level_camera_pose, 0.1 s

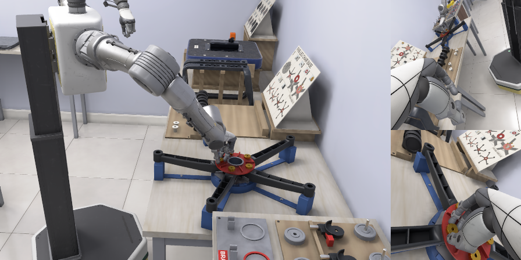R 121 746 1223, 0 100 0, 62 0 79, 15, tips 16 34 134, 26 66 135, 6 64 134, -11 46 60. L -360 527 2118, 0 100 0, -54 0 84, 4, tips 17 -36 122, 19 -66 124, 7 -47 80, -11 -43 71. Base. Camera 1620, 2 46 89, 100 -4 0
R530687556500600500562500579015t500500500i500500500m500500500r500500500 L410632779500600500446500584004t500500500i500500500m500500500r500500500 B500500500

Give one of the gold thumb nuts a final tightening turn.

R530687556500600500562500578000t502530488i497485495m500489496
